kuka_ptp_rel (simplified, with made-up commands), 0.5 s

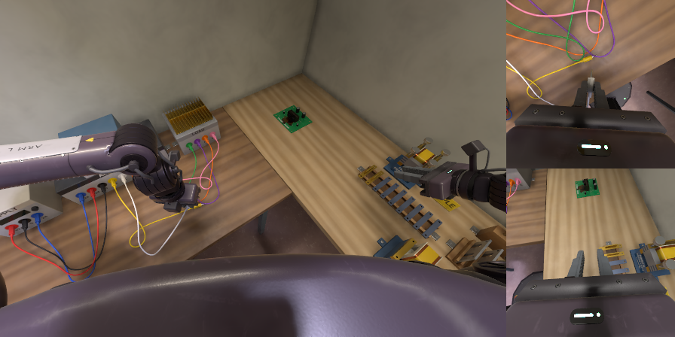R joints 18 122 -71 119 12 18 82, 387 -454 987, 65 31 -70, 43 -90 0, 24. L joints 85 55 -103 129 -75 -19 155, 355 180 915, 10 -2 -99, -13 -99 1, 12. Torso joints 780. Base. Camera 122 -5 1476, 53 -3 -85, -6 -100 0

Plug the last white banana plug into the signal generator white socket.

R: PTP_REL {A1 -0.02, A2 -0.08, A3 0.06, A4 -0.09, A5 -0.06, A6 0.02, A7 0.02}
L: PTP_REL {A1 1.40, A2 21.04, A3 2.99, A4 -0.37, A5 -1.08, A6 3.94, A7 -5.00}
L: GRIP(0.2)
